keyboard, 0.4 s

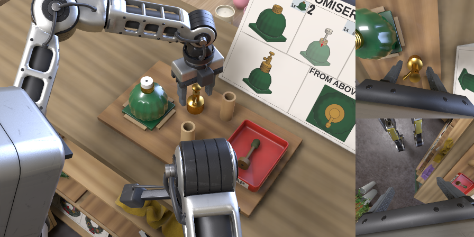R 34 622 253, 0 100 0, -16 0 99, 110. L 53 817 706, 0 100 0, 88 0 48, 62. Camera 883, 1 79 61, 100 -1 0

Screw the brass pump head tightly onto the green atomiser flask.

L> f25
